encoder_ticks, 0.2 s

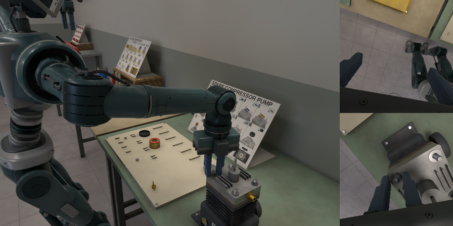R joints 57 97 -66 89 -86 80 107, 328 -598 193, 0 0 -100, 91 -42 0, 21. L joints 20 136 3 104 140 -100 12, 283 396 512, 0 0 -100, 0 -100 0, 110. Torso joints 430. Base. Camera -95 -960 605, 55 73 -40, 80 -60 0
2692,3154,1293,3061,1072,2962,3270,21,2270,3599,2077,3234,3637,905,2183,110,430,0,0,2048

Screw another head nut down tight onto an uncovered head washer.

2694,3155,1297,3061,1072,2969,3270,27,2270,3599,2077,3234,3637,905,2183,110,430,0,0,2048
